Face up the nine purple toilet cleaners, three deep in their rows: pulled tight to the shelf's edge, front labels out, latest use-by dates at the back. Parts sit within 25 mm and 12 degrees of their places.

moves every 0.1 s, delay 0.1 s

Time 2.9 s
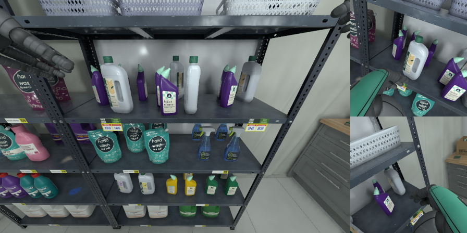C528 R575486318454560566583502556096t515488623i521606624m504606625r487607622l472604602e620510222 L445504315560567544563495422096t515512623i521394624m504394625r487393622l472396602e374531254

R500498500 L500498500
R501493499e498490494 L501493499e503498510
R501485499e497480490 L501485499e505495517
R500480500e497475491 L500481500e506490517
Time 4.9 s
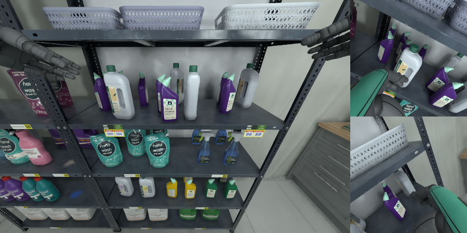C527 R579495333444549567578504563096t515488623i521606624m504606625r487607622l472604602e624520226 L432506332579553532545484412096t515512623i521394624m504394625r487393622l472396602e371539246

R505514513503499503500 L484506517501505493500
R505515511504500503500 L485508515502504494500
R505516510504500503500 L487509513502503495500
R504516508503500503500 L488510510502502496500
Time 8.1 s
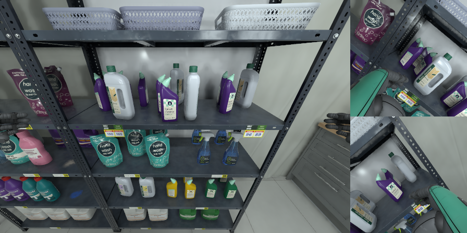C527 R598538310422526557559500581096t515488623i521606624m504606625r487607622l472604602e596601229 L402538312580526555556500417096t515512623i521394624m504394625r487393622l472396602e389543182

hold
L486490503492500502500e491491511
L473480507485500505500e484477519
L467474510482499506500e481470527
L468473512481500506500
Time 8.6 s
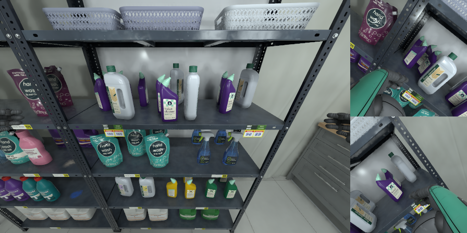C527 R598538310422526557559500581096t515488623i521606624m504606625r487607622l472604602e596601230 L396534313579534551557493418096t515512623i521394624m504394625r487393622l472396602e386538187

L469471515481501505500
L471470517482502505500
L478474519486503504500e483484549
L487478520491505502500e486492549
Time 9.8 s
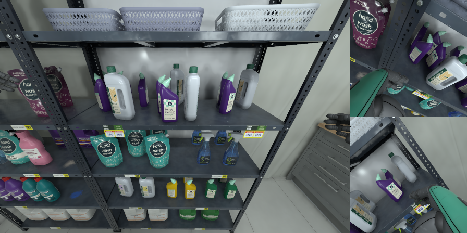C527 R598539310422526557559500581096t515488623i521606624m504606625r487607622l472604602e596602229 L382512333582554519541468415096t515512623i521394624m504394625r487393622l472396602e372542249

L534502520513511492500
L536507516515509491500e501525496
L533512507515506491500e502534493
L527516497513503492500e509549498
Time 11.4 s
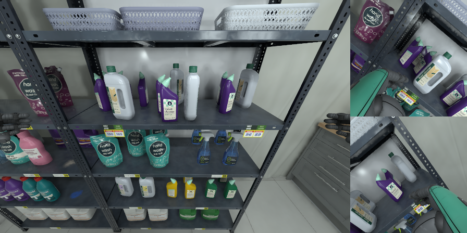C527 R598538310422526557559500581096t515488623i521606624m504606625r487607622l472604602e596601229 L402538312580526554556500417096t515512623i521394624m504394625r487393622l472396602e400600231

hold
hold
hold
L501499500
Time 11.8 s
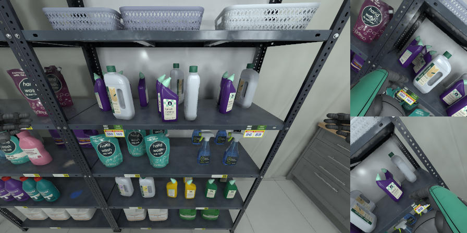C527 R598538310422526557559500581096t515488623i521606624m504606625r487607622l472604602e596601229 L402538312580526554556499417096t515512623i521394624m504394625r487393622l472396602e400600231

hold
hold
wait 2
Lt500503499i500496498m500498499
Lt500511495i500486493m500492496r500495498l500498499
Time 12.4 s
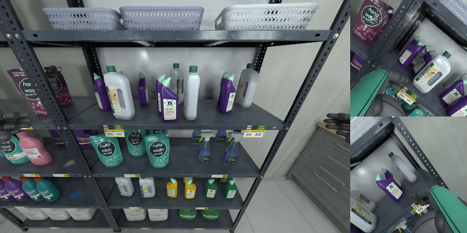C527 R598538310422526557559500581096t515488623i521606624m504606625r487607622l472604602e596601229 L402538312580526553555499417096t515512623i521394624m504394625r487393622l472396602e400600231

Lt500518489i500481488m500485491r500487492l499493495
Lt504521485i500480486m500484489r500484489l498485488
Lt500514488i500486488m500485488r500484488l498484485
Lt500507493i500492492m500489491r500491493
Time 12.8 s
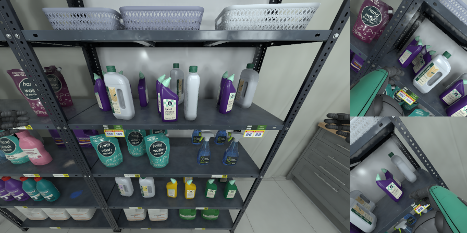C527 R598538310422526557559500581096t515488623i521606624m504606625r487607622l472604602e596601229 L402538312580526553555499417096t517532611i521375613m504378615r487380613l471386595e400600231

Lt497502497r500492494
Lt499501499r500495496
Lr500497497l499497496
Rt500497499i500504498m500502499
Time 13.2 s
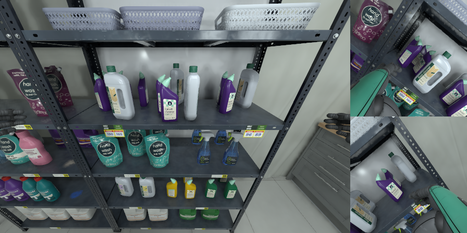C527 R598538310422526557559500581096t515488623i521606624m504606625r487607622l472604602e596601229 L402538312580526553555499417096t515536606i521370607m504370608r487370605l470380589e400600231

Rt500489495i500513494m500508496r500505498l500502499
Rt500482490i500517490m500516490r500511493l499507495 Ll499497496
Rt500481487i500520485m500518487r500520486l498515488
Rt503486488i500515487m500512490r500515489l498516485
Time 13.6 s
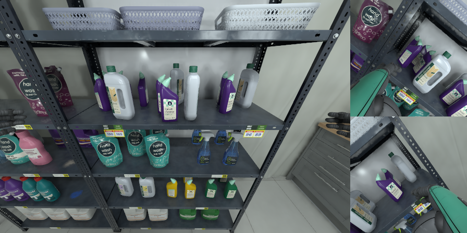C527 R598538310422526557559500581096t515474616i521618619m504618619r487614617l472608600e596601229 L402538312580526553555499417096t515536606i521370607m504369608r487369605l470379588e400600231

Rt500492492m500510492 Ll499497496
Rt501496496i500504495r500507494
Rt498499498l500504496
R500501502t499503502i500496504m500496503r500496503l501496504 Ll499497496
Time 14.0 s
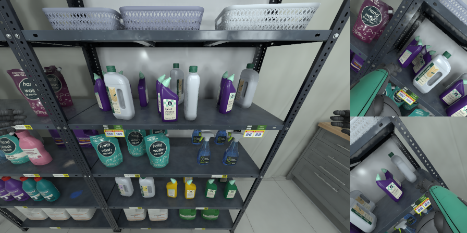C527 R598538310422526557559500581096t516464607i521630607m504630609r487629606l470620589e596601229 L402538312580526553555499417096t515536606i521370607m504369608r487369605l470379588e400600231

R498505512t499508507i500490508m500490508r500488510l501490509
R496510523500502501500t500512509i500488510m500487510
R493512536501503502500t500511508i500487509m500488509r500488509l501496504 Ll499497496
R491513545501504502500t500508505i500489507r500494504l500497503
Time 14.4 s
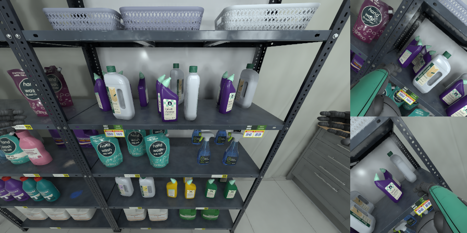C527 R596541317423525558560500580096t515472614i521620616m504619617r487619615l471612597e595602230 L402538312580526553556499417096t515536606i521370607m504369608r487369605l470378587e400600231

R490513550501504501500t500505503i500494503m500495503r500494503
R490513552500505500500t500504502i500497502m500496502l500497502
R489511552499506499500t500504503
R489508552499507499500t500503501i500495502m500496501
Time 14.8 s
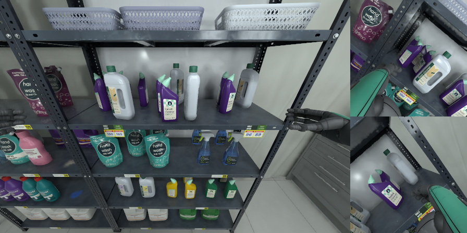C527 R592547338426524562564500577096t515480619i521612621m504612622r487612618l472607600e595601235 L402538312580526553556499417096t515536606i521370607m504369608r487369605l470377586e400600231

R489505553498508498500t500495497i500499500m500500501
R489504553498508497500t500501500m500501500
R490504553498508498500m500501500l499504498
R490505553498507499500t502503502i500501500
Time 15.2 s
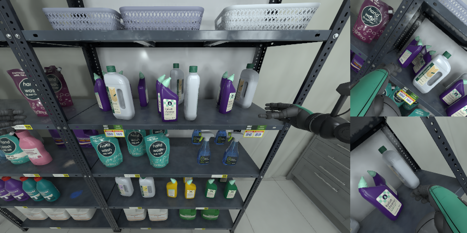C527 R588550361433528569572500570096t515480619i521610621m504612623r487612619l472606601e598597248 L402538312580526553556499417096t515536606i521370607m504369608r487369605l470377586e400600231

R490508553499506499500t501501501
R490510552501506500500t500500501
R490512547502505501500t499500500
R491512540502504502500
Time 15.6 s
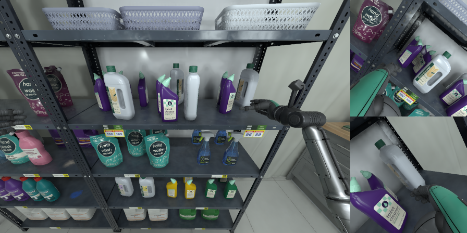C527 R583554383439528574577500564096t516482621i521611621m504611623r487612619l471610599e593594263 L402538312580526553556499417096t515536606i521370607m504369608r487369605l470377586e400600231

R493509532
R495505524501502501500
R498502513
R500500504
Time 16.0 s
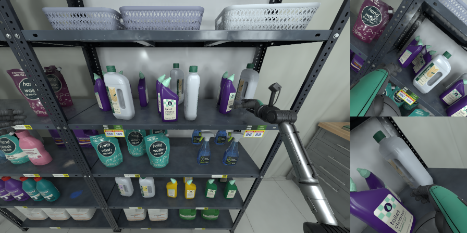C527 R581558396440526576579500562096t515483620i521611621m504611623r487612619l471610599e586592272 L402538312580526553556499417096t515536606i521370607m504369608r487369605l470377586e400600231

R500499500500501500500
hold
R500500500
hold
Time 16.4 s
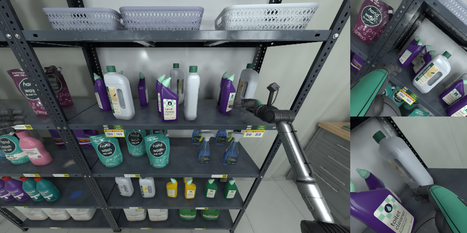C527 R581557396441526576579500561096t515483620i521611621m504611623r487612619l471610599e586592273 L402538312580526553555499417096t515536606i521370607m504369608r487369605l470377586e400600231

hold
R501500500
hold
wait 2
R499500511
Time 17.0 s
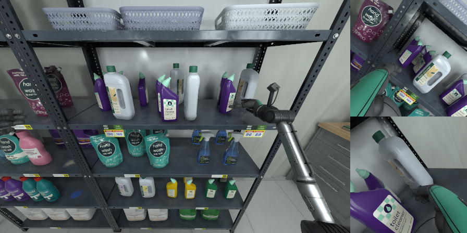C527 R581557396441526576579500561096t515483620i521611621m504611623r487612619l471610599e586592273 L402538312580526553555499417096t515536606i521370607m504369608r487369605l470377586e400600231

R497500523500501500500
R491499528
R487499527500501500500
R487500522
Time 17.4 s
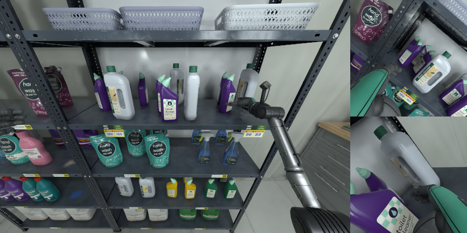C527 R578557405441526577579500561096t515483620i521611621m504611623r487612619l471610599e583588279 L402538312580526553556499417096t515536606i521370607m504369608r487369605l470377586e400600231

R489499515
R494499507 L500499499
hold
hold
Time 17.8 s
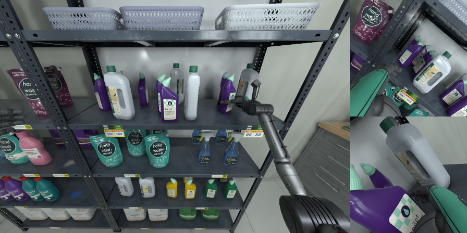C527 R575557411442526577580500560096t515483620i521611621m504611623r487612619l471610599e578585284 L402538312580526553556499417096t515536606i521370607m504369608r487369605l470377586e400600231

hold
R500500501t500503502i500498502m500497502r500498501l501497502
Rt500508504i500492504m500492503r500493503l501493505
R499500501501500500500t500512504i500487504m500488502r500489503l501491506
R499500501t500513502i500486502m500488501r500490502l500491505
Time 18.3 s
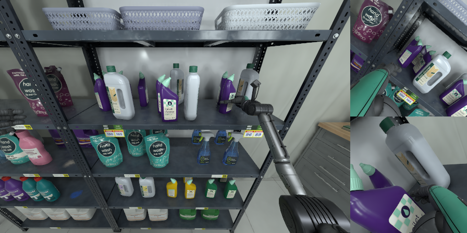C527 R575557411442526577580500560096t515485622i521609623m504608624r487609620l472607601e578585284 L402538312580526553555499417096t515536606i521370607m504369608r487369605l470377586e400600231

Ri500490500m500488500r500490501l500493504
Rt500503500i500490500m500488500r500488500l500492504
Rt500503501i500500501m500501500r500493500l500497502
Rt500515502i500496501m500501500
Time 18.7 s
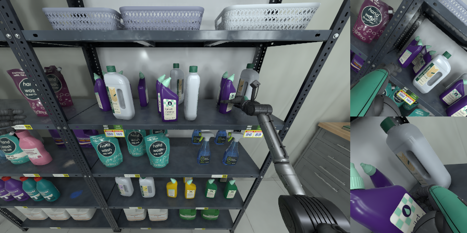C527 R574558412442526577580500560083t515496624i521594625m504594625r488595622l472595607e578585284 L402538312580526553555499417096t515536606i521370607m504369608r487369605l470377586e400600231

Rt500529501i500492501m500499500r500498500
Rt501532500i500486501m500494500r500496500
Rt501528500i500484501m500493500r500494500
Rt501528499i500482501m500491500l499500500
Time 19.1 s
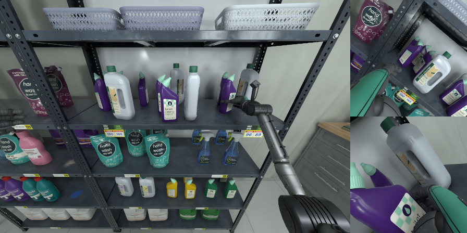C527 R574558412442526577580500560079t516501625i521594626m504594625r487594621l473592608e578585284 L402538312580526553555499417096t515536606i521370607m504369608r487369605l470377586e400600231

Rr500493501
Ri499483500
Rm500493500l500501500
R500498500 L504503501500501500500
R501495500 L514508504500504500500
R498491496500499500500 L526511508500507500500
R494485488500497500500 L537509512500511500500
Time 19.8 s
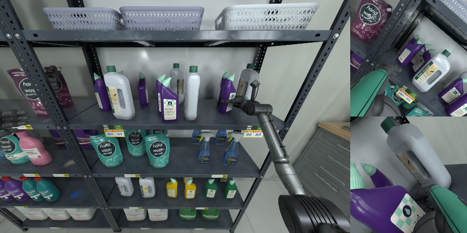C527 R574557412442526577580500560078t515500625i520593626m504593625r487593622l472591609e578585284 L404539312582526551553499415096t515536606i521370607m504369608r487369605l470377586e401601231

R487480478500494500500i500485501r501495500 L544506513500513500500
R481474469501492500500e512505491 L548502513501514500500
R477471463501490500500 L549500513500514500500
R475473459500489500500 L550499514500514500500
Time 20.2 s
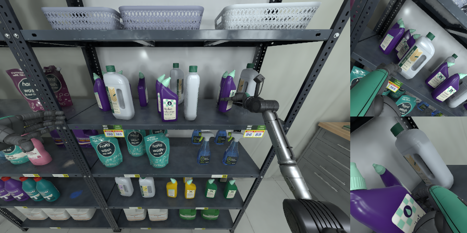C527 R569550403437526573575500566078t514500625i520593626m503594626r487593622l472591609e580586281 L423542317590526536537500407096t515536606i521370607m504369608r487369605l470377586e402602233

R473476458500488500500 L550499514500513500500
R472482457500487500500 L550500514500513500500
R472487455500487500500 L551500514500513500500
R471492454500487500500 L551500514500513500500
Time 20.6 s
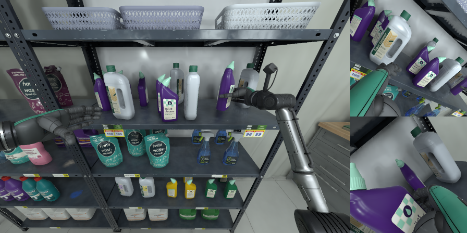C527 R558541386426526562564500577078t514500625i520593626m503594626r487593622l472591609e585589277 L444542323595526517518500402096t515536606i521370607m504369608r487369605l470377586e399599240

R471496454500487500500 L551499514500513499500
R471499454500486500500t504529499i500484500 L550499514500513499500e506494534
R471499454500486500500 L550500514501512500500e512494536
R471498455500486500500 L551500514501512500500e516494537
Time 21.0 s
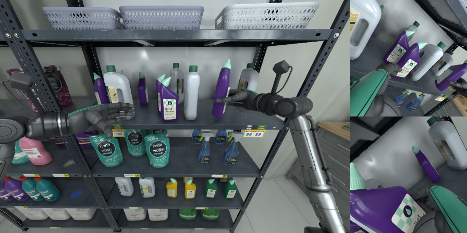C527 R545539366416526547549500587078t514500625i520593626m503594626r487593622l472591609e587594269 L466542328597526497497499400096t515536606i521370607m504369608r487369605l470377586e399596253

R472498456500487500500 L552499514500512500500
R474499459500488500500 L552500514500513500500
R477499464500490500500 L550499514500512500500
R481499471500491500500 L546499513500511500500
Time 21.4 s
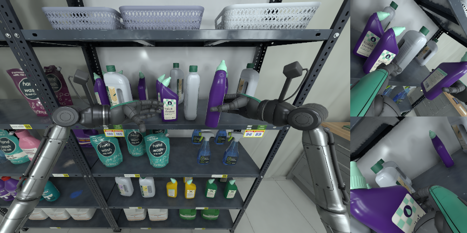C527 R533539347409526531532500595078t515500625i520593626m503594626r487593622l472591609e587597263 L489542333594526478478500403096t515536606i521370607m504369608r487369605l470377586e407593269

R487499480500494500500 L540499511500509500500
R494498491500497500500 L532500509500507500500
L521500506500505500500
L509499503
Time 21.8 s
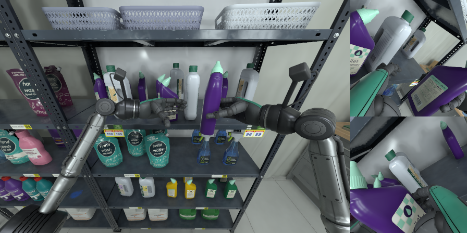C527 R527539338406526523524500597078t515500625i520593626m503594626r487593622l472591609e587599261 L506542337590526465463500407096t515536606i521370607m504369608r487369605l470377586e418590281

R500499499 L502499500
hold
hold
hold
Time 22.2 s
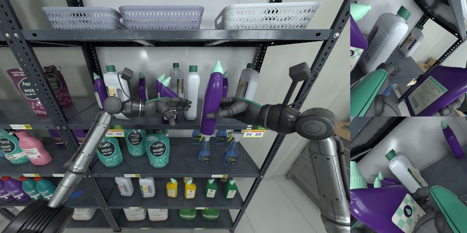C527 R527539338406526523524500597078t515500625i520593626m503594626r487593622l472591609e587599261 L508542338589526463461500408096t515536606i521370607m504369608r487369605l470377586e420589282

hold
R500498499 L499500500
hold
hold
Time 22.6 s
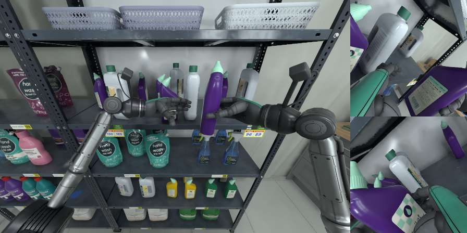C527 R527539338406526523524500597078t515500625i520593626m503594626r487593622l472591609e587599261 L508542338589526463462500408096t515536606i521370607m504369608r487369605l470377586e420589282

hold
hold
R508501505500503500500 L490493497500498500500
R518504511500507500500 L478487494500495500500
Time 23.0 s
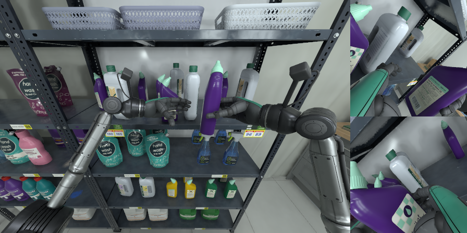C527 R527539338406526523524500597078t515500625i520593626m503594626r487593622l472591609e587599261 L508542338589526463462500408096t515536606i521370607m504369608r487369605l470377586e420589282

R529503517500511500500 L466485490500491500500
R537500521500514501500 L457487487500489500500
R539498523500517501500 L451492485501488500500
R536498522500519500500 L449497485501487500500e474508467
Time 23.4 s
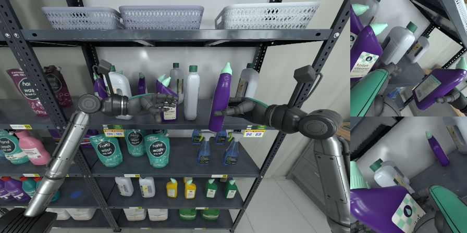C527 R539541345411526537538501593078t515500625i520593626m503594626r487593622l472591609e588599259 L495537335593526474473500404096t515536606i521370607m504369608r487369605l470377586e411589277

R532497520501519499500 L449499485500487500500
R528496518501519500500 L449499485500488500500
R526496517500520500500 L449499485500488500500
R524496516500520500500 L449500485500487500500
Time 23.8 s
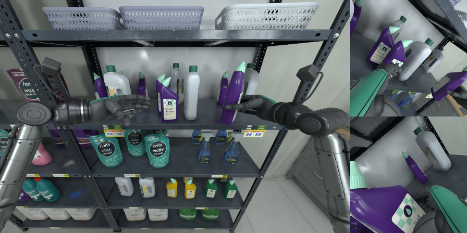C527 R554540355424526559562500579078t515500625i520593626m503594626r487593622l472591609e589598260 L473536330596526493493500400096t515536606i521370607m504369608r487369605l470377586e400592262

R522497515500519500500 L449500485500487500500
R521499515500519500500 L449500485500488500500
R521501516500519500500 L449500485500488500500e504511476
R521502516500519500500 L449499486500487500500
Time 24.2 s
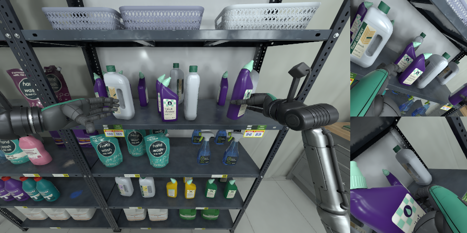C527 R564540363444526578581500558078t515500625i520593626m503594626r487593622l472591609e586597264 L452536325596526512512500401096t515536606i521370607m504369608r487369605l470377586e396595248

R520505517500519500500t502528499i501483501e492498510 L449499486500487500500
R520506517500520500500e492497510 L449500485500487500500
R522508518500520500500 L448500484500486500500
R524509520500519500500 L449500484500486500500
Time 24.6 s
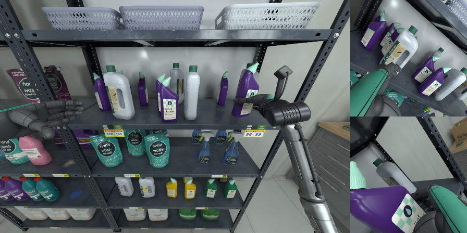C527 R575542371468526591594500533078t515500625i521593626m504594626r487593622l472591609e583597268 L430536320592526531532500405096t515536606i521370607m504369608r487369605l470377586e398599239

R526511522500519500500 L453500485500487500500
R528513524501518500500 L458500487500488500500
R528515525501516500500 L466500489500490500500
R527516524500514500500e496492512 L474500492500492500500
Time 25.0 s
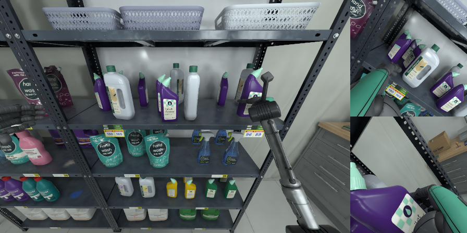C527 R587548381494526596600500506078t514500625i521593626m504594626r487593622l472591609e578595274 L410536314584526548550500413096t515536606i521370607m504369608r487369605l470377586e400600235

R522511519500511500500 L485500495
R517506513500509500500
R508502506
hold
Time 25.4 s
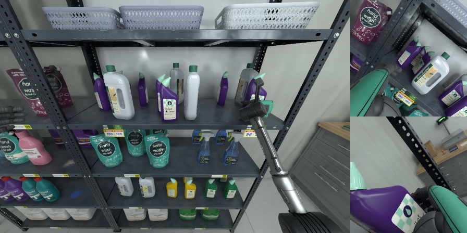C527 R597553390511526596599500489078t514500625i521593626m504594626r487593622l472591609e576591278 L403536312580526554556500417096t515536606i521370607m504369608r487369605l470377586e400600233

hold
hold
Rt504528499
R500498499
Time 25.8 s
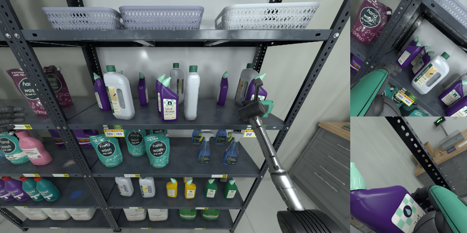C527 R598553390512526596599500488078t514500625i521593626m504594626r487593622l472591609e576591279 L403536312580526554556500417096t515536606i521370607m504369608r487369605l470377586e400600233

R503498501500502500500
R508498505500505500500
R512498509500508500500
R516499511500510501500
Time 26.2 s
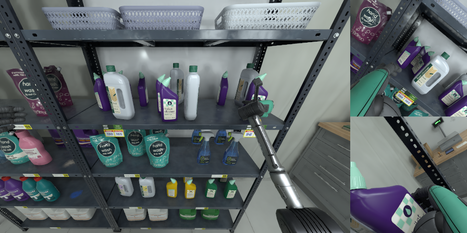C527 R600553391515526595599500485078t515500625i521593626m504594626r487593622l472591609e576590280 L403536312580526554556500417096t515536606i521370607m504369608r487369605l470377586e400600233

R516500512500511501500
R514502510500510500500
R511503508500508500500
R509503505500505500500
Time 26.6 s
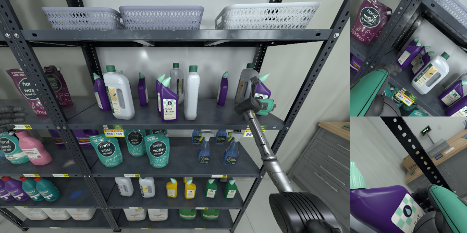C527 R607554396529526592595500470078t515500625i521593626m504594626r487593622l472591609e573584286 L403536312580526554556500417096t515536606i521370607m504369608r487369605l470377586e400600233

R505503503500503500500
R502505500
R500504499
hold
